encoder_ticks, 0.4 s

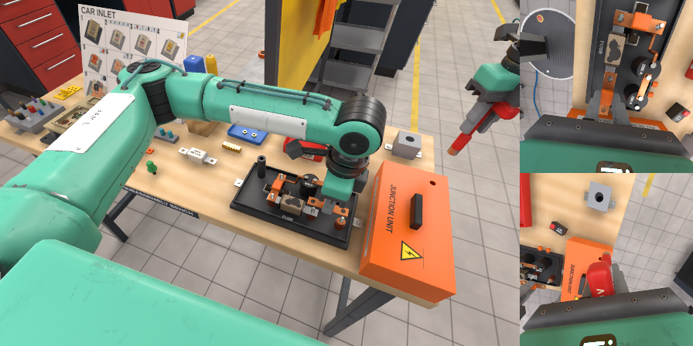R joints 113 42 -108 89 -74 88 -157, 642 -258 215, 0 0 -100, 37 -93 0, 21. L joints 84 17 -86 112 85 -94 0, 455 -22 91, 0 0 -100, 100 -7 0, 21. Torso joints 660. Base. Camera 129 23 546, 60 21 -77, 32 -95 0
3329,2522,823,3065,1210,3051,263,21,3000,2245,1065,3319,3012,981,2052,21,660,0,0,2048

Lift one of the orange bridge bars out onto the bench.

3334,2522,825,3062,1214,3057,261,0,3019,2428,1073,3430,3043,984,1982,0,654,0,0,2048
